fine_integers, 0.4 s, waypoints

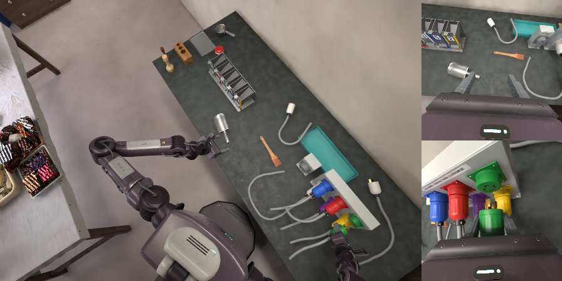R 447 -437 154, 60 17 -78, -31 -85 -42, 49. L 445 242 279, 62 -23 -75, -34 -94 0, 74. Base. Camera 236 -38 1393, 16 29 -94, 61 -78 -13
44668,-43717,15414,-26261,6238,-8184,4893,44481,24217,27916,27844,-4938,10599,7382,0,0,0

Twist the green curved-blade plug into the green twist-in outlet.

46254,-44297,15307,-26252,6303,-8145,3912,44431,24264,27888,27836,-4934,10608,7382,-20,9,1
